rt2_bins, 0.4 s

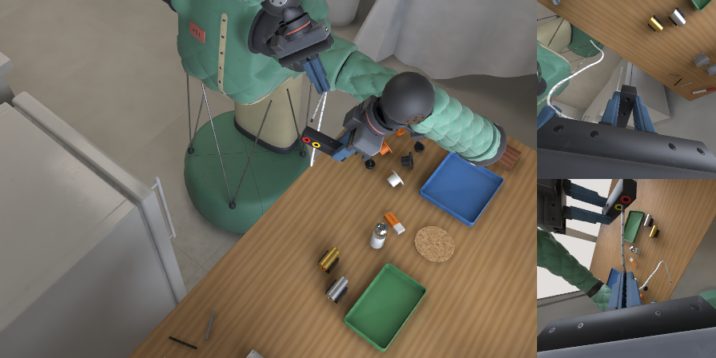R 313 468 1196, 16 66 -74, 49 -70 -51, 3. L 420 580 1182, 14 -44 -89, 95 31 0, 23. Camera 1043 845 2092, -44 -31 -84, -58 81 0

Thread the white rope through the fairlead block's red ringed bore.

0 128 128 128 128 128 128 255 128 128 128 128 128 128 255
